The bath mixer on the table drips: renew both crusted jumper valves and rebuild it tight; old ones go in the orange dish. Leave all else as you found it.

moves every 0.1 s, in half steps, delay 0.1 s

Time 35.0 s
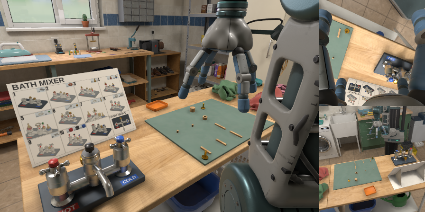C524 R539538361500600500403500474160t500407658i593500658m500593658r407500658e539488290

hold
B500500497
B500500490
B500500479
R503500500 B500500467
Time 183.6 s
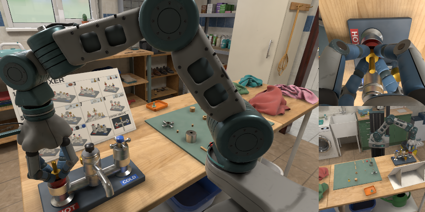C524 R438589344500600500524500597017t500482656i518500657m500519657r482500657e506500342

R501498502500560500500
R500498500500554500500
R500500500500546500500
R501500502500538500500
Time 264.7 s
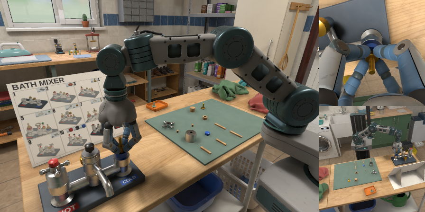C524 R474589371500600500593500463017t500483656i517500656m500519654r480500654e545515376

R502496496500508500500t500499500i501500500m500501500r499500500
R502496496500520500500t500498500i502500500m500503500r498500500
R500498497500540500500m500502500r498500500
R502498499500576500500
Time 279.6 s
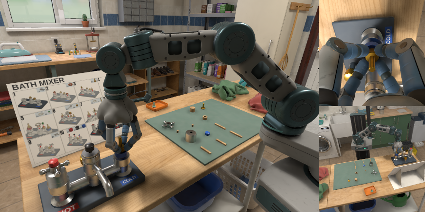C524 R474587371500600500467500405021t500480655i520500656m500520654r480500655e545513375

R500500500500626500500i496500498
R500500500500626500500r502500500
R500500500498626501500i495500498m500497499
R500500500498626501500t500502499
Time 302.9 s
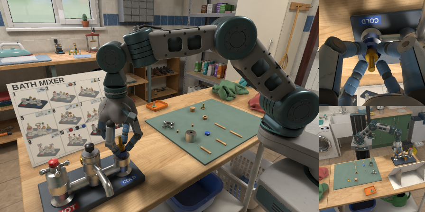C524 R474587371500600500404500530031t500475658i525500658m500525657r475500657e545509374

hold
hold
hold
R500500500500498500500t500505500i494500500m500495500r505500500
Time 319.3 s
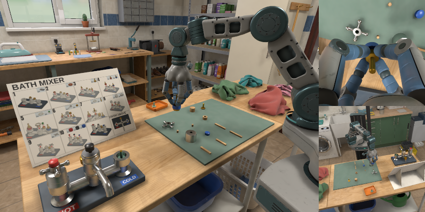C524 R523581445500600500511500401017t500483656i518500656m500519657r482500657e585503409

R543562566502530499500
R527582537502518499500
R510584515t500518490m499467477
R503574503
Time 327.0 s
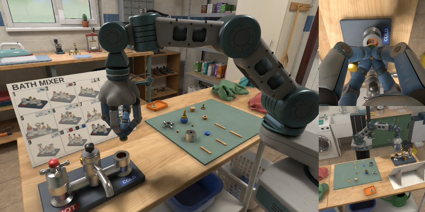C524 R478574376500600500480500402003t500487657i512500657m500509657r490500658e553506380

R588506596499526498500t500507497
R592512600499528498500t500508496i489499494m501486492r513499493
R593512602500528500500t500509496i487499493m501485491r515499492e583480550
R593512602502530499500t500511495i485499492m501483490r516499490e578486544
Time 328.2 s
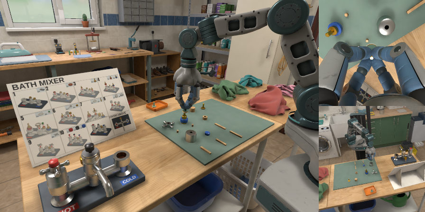C524 R533581439499600500426500432003t500487656i512500657m500509657r490500657e594497405

R512518630511546509500i489499494m502487492r512499493
R479520629513546512500i489499494m502487492r512499493
R457520624514548517500t500509496i488499494m502485492r514499493
R439520619517546520500t500510495i486499492m502484490r515499491
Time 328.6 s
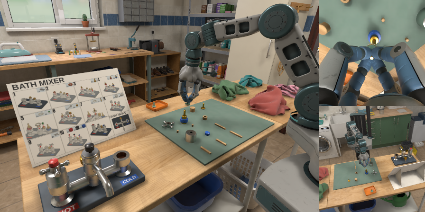C524 R535585463494600507410498456003t500487656i512500657m500509657r490500657e592501413

R426518614515546521500i486499492m502483490r516499491e445558547
R420518609515544524500i486499492m502483490r516499491e443564547
R420518606515542524500i486499492m502483490r516499491e442570542
R425516594514536522500i486499492m502483490r516499491
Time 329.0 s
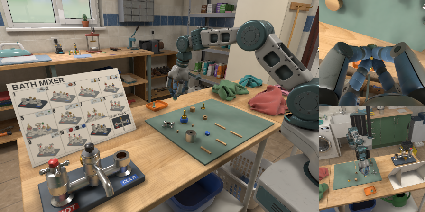C524 R521588487485597519402488486002t500488657i512500657m500509657r491500657e581513424

R433512579510532521500i486499492m502483490r516499491
R447508561509524516500t501511494i486499492m502483490r516499491
R463506545507518515500i486499492m502483490r516499491
R476504524i486499492m502483490r516499490
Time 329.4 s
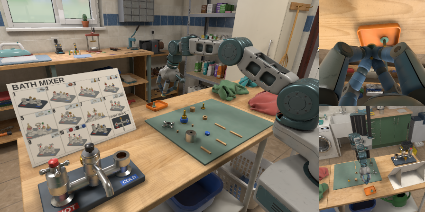C524 R509591505479593530403475508002t500488657i512500657m500509657r491500657e570527431

Ri486499492m502483490r516499491
Rt501509496i488499494m502485492r513499493
Rt501507496i490499495m502488493r510499494
Ri490499495m502488493r510499494
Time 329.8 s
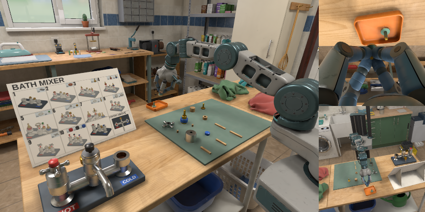C524 R506592508476592532405471511002t500488657i512500657m500509657r491500658e568530432

R497512503t501508496i490499495m502488493r510499494
R494534508i490499495m502488493r510499494
R489556512i490499494m502488493r510499494
R489568515i490499494m502488493r510498494
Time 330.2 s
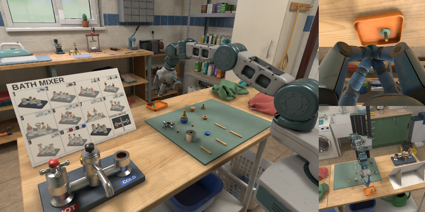C524 R505596509476592532405471511003t500487657i512500657m500509657r490500657e566534433

R489564512i489498494m502487493r511498494
R494548508t501509496i489498495m502487493r511498494
R497528505t501508496i490498495m502488493r510498495
Rt501508496i490498495m502488493r510498495
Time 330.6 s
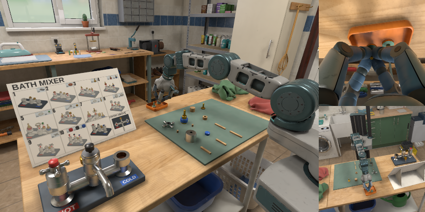C524 R503608511476592532405471511003t500488657i512500657m500509657r490500657e564541434

R498502501t501508496i490498495m502488493r510498495
Rt501508496i490498495m502488493r510498495
Rt501508496i490498495m503488493r510498495
Rt500506497i492499496m502491495r508499496
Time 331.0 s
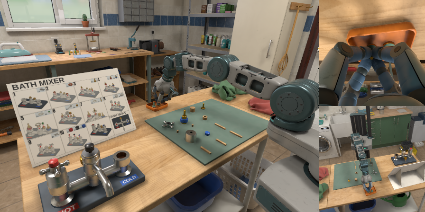C524 R503609511476591533405471511003t500487657i512500657m500509657r490500657e564542434

R503500500500502500500t500502499i497500499m501497499r503500499
R500500500498504501500t500499500i501500500m500501500r499500500
R500498500498504501500t500497500i503500500m500503500r497500500
Rt500495500i505500500m500505500r495500500
R500498500500502500500t500486500i514500500m500517499r484500499
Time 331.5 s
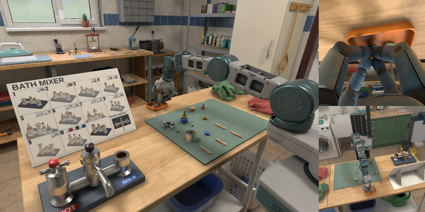C524 R503609511476592532405471513006t500486657i514500657m500511658r488500658e564542434

R502496499t500489500i511500500m500514499r487500499
R503484497t500493500m500510500r490500500
R506464495t500499500i502500500
R511442491500498500500
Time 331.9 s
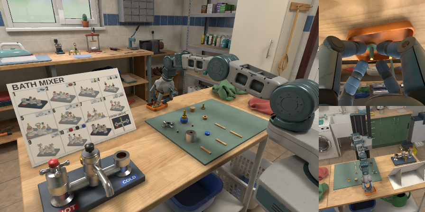C524 R503606511476592533405471514032t500474657i525500657m500525657r475500657e564539434

R519428486499498498500
R544432486495500497500e537450497
R565450486489502494500
R573472493486504493500
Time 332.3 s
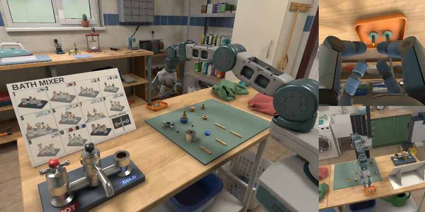C524 R507594508477592532405472513032t500474657i525500657m500526658r475500658e569531433

R571484494486506493500
R581492493485508492500
R600492493482510492500
R617492492480512489500
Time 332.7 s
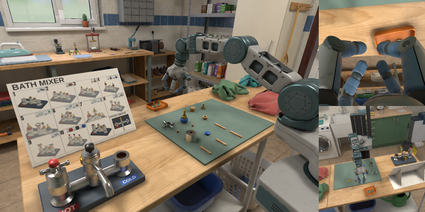C524 R526590507484596523405479521032t500474657i525500657m500525658r474500658e581522434

R624492491478512487500
R626492489478512487500
R621494491478512487500
R607500492480512489500
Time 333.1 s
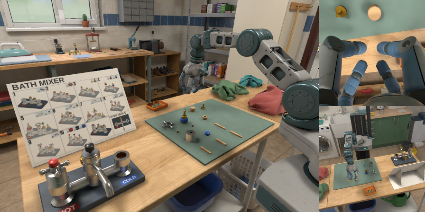C524 R551588504493599510406490532032t500474657i525500657m500525658r474500658e593517436

R584506493484510490500
R554518496491506492500
R530528498495502494500
R511522498
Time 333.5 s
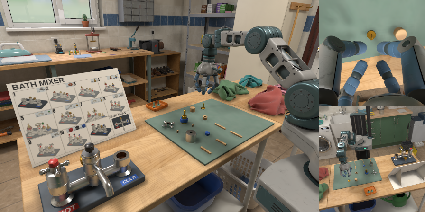C524 R567590503499600501407499537032t500474657i525500657m500525658r474500658e597517438

hold
R502500499
hold
hold
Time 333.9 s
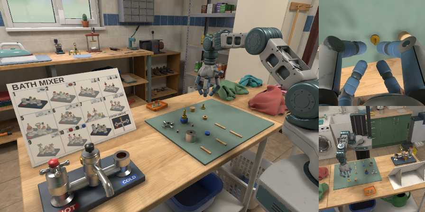C524 R568592503500600500407500537032t500474657i525500657m500525658r474500658e597517438

R495520497t500499500i501500500m500501500r499500500
R490542495
R489558496e498520507
R492562497
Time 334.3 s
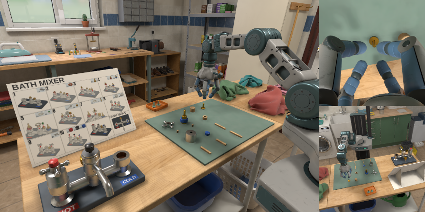C524 R567597502500600500407500537033t500474657i526500657m500526658r474500658e597518438

R497552497
R499536498
R499518498
R500506500
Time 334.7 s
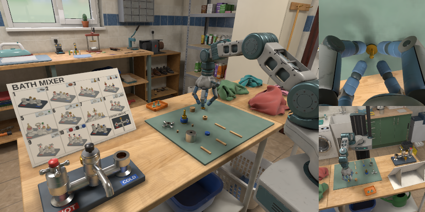C524 R566608502500600500407501537034t500473657i526500657m500526658r474500658e596522440

hold
hold
Rt500504501i495500500m500495500r506500500
hold
Rt500504500i495500500m500495500
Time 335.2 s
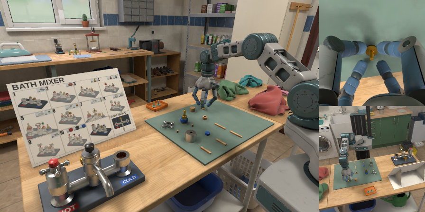C524 R566608502500600500407500537028t500476658i523500657m500523658r477500658e596522440

Rt500506500i495500500m500494500r506500500
Rt500506500i495500500m500494500r506500500
Rt500505500i495500500m500494500r506500500
Rt500506500i495500500m500494500r506500500
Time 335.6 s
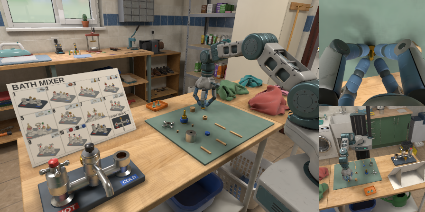C524 R566608502500600500407500537017t500482658i518500657m500518658r483500658e596522440

Rt500506500i495500500m500494500r506500500
Rt500506500i495500500m500494500r506500500
Rt500506500i495500500m500494500r506500500
Rt500502499i495500500m500496499
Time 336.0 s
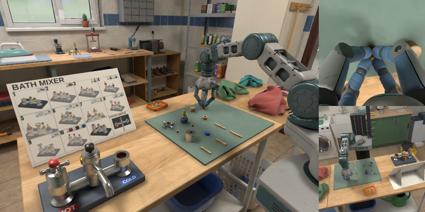C524 R566608502500600500407500537005t500488658i513500658m500512659r488500659e596522440

Rt500504498i496500498m500495497r506500497
Rt500508495i490500494m500488493r512500493
Rt500512494i484500490m500483490r517500489
Rt500512493i483500489m500482489r518500488
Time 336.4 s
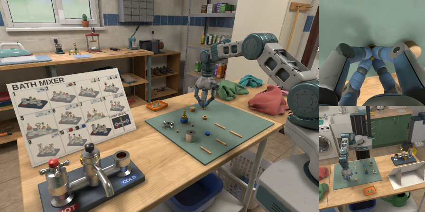C524 R566608502500600500407500537003t500489658i512500658m500511658r490500658e596522440

Ri484500490r517500489
hold
Rt500507496i489500494m500488493r512500493
hold
R500498500
R500486500
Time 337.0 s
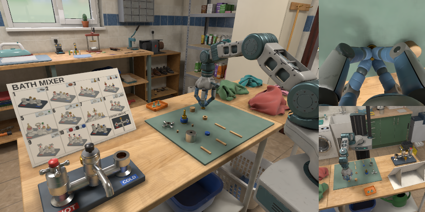C524 R566608502500600500407500537003t500489657i512500657m500511657r490500658e596522440

R500470500
R500458500
R500458500
R500472500
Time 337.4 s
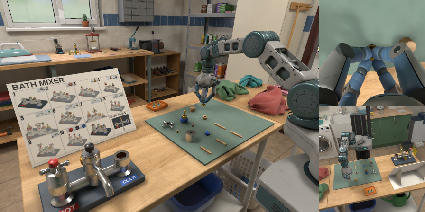C524 R566602501500600500407500537003t500489657i512500657m500511657r490500658e596520439

hold
hold
hold
hold
R499480498
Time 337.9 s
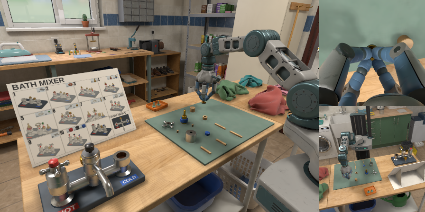C524 R566599502500600500407500537003t500489657i512500657m500511657r490500658e596519438

R496458495498498501500
R486432481498492501500
R475424461500484500500
R451438431500474500500t500508496i488500494m500487493r513500493
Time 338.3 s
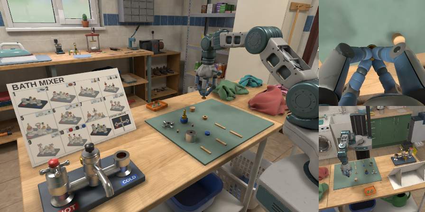C524 R563588498500600500405500532003t500489657i512500657m500511657r490500658e596514434

R435462406500464500500t500509496i486500493m500485492r515500492
R423480392500458500500t500508496i488500494m500487493r513500493
R421488386499454498500t500509496i486500493m500485492r515500492
R419490385499454498500t500510494i485500491m500484490r517500490e480476446
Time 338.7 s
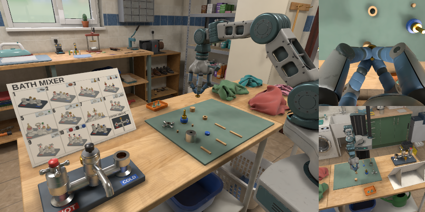C524 R548582477500600500400500504003t500489657i512500657m500511657r490500658e593504422

R419490385497454500500t500511494i484500490m500483490
R419490385497454500500
R419490385498454501500i484500491
R418490383500454500500t500509495i487500492m500486492r515500491
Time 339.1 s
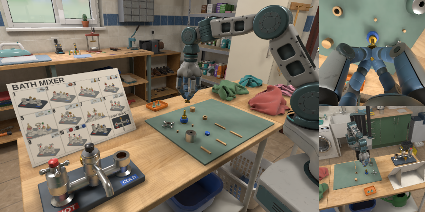C524 R531580453500600500404500471002t500489657i511500657m500511657r490500658e588500411

R419488385500454500500t500507497i489500494m500488494r512500493
R418490386499454498500
R419492385497454500500
R419490385498454501500
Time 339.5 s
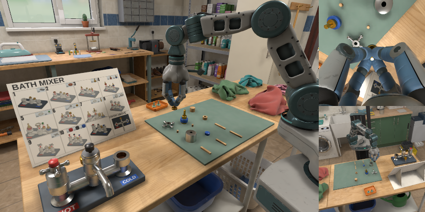C524 R516578432501600500417501445003t500489658i512500657m500511658r490500658e582499404

R421488386500456500500
R419490385500456500500
R419492385500454500500
R419490385498454501500e435524455
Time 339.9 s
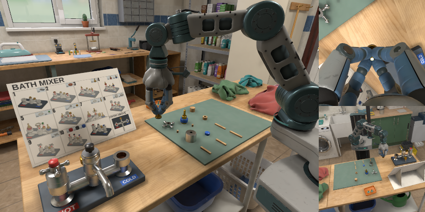C524 R497576405500600500442500419003t500489658i512500657m500511658r490500658e568501392

R419490385498454501500
R420492389500456500500t500508496i488500494m500487493r513500493
R424494394500458500500i489500494
R435502406500464500500t500509495i487500493m500486492r514500492
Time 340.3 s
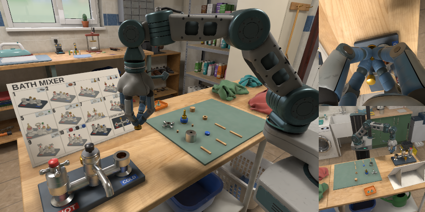C524 R483574385501600500467500406003t500489658i512500657m500511658r490500658e557505384

R449514425498470501500t500508496i489500494m500488493r512500493
R469536455498482501500
R486552481500492503500i487500493m500486492r514500492
R496554495t500510495i485500492m500484491r516500491
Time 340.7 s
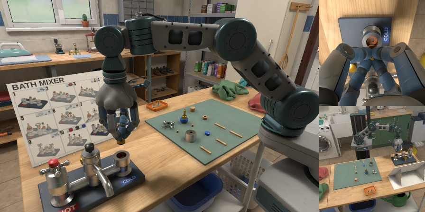C524 R473580371501600500485500401003t500489657i512500657m500511657r490500658e545511375

R500544500t500511494i484500491m500483490r517500490
R500526500500500500500
Rt500507496i489500494m500488493r512500493
hold
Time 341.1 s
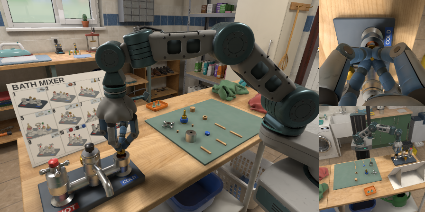C524 R473587371501600500485500401002t500489657i512500657m500511657r490500658e545513375

hold
R501502502
R500506500
R500510500
R500510500
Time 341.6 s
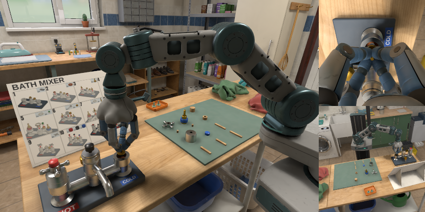C524 R473587371501600500485500401003t500489657i512500657m500511657r490500658e545513376

R500510500
R500510500
R500512500
R500512500
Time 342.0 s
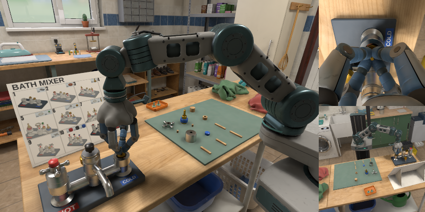C524 R473590371501600500485500401003t500489657i512500657m500511657r490500658e544514376

R501510502
R501510502
R501508502
hold
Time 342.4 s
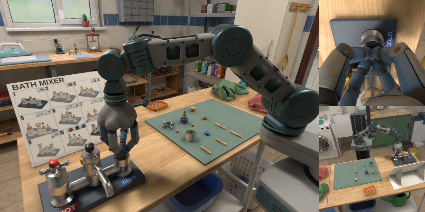C524 R473592371501600500485500401003t500489657i512500657m500511657r490500658e544514376

hold
R500500500
hold
Rt500506497i491500495m500491495r509500495
R500500500500502500500t500502499i497500498m500497498r503500498
R500500500500504500500t500499500i501500500m500501500r499500500
R500500500500504500500t500497500i503500500m500503500r497500500
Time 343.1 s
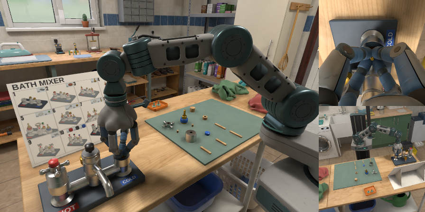C524 R473592371501600500484500401005t500488658i513500657m500512657r489500658e544514376

R500496500t500495500i505500500m500505500r495500500
R500480500t500483499i518500499m500517499r481500499
R500460500t500485500i514500500m500515500r484500500
R502436499500498500500
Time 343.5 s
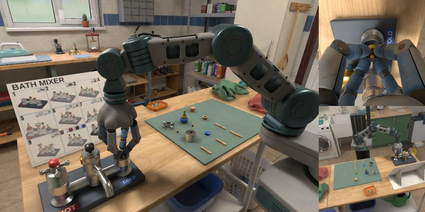C524 R473590371501600500483500401023t500478657i522500657m500521657r479500658e544514376

R503420500r496500500
R505422506500498500500
R513440518
R528466545
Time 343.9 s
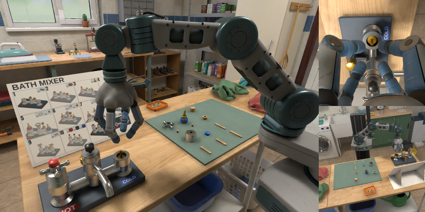C524 R474575372500600500484500401038t500471657i528500657m500529658r472500658e546510375

R549488572500502500500
R564504595500506500500
R574514608500506500500e568484560
R575518612500506500500
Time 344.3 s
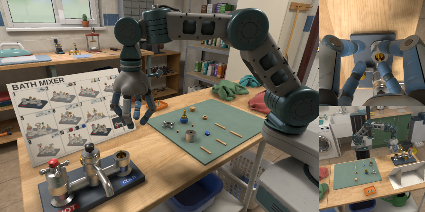C524 R484573387500600500482500402038t500471657i528500657m500529658r472500658e555505382

R577518613500506500500
R575518612499506498500
R577520611500506497500
R575520612500506500500
